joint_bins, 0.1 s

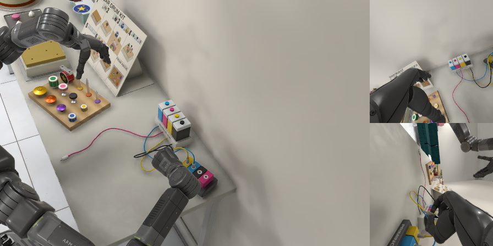R joints 46 79 -20 94 131 -65 -106, 529 -381 114, 66 21 -72, -13 98 16, 0, tips 18 36 105, 19 56 107, 7 45 63, -10 43 56, -22 42 50. L joints 130 -2 -59 71 69 -115 66, 500 -69 362, 0 0 -100, -100 0 0, 96, tips 15 12 123, 21 -106 124, 4 -106 125, -13 -107 122, -28 -104 102. Torso joints 140. Base. Camera -129 -888 1160, 57 40 -71, 64 -77 8

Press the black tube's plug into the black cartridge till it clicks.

136 116 130 110 126 117 109 0 128 128 128 128 128 128 128 128 128 128 128 128 128 128 128 128 128 128 128 128 128 128 255 128 128 128 128 128 128 128 128 128 128 128 128 128 128 128 128 128 128 128
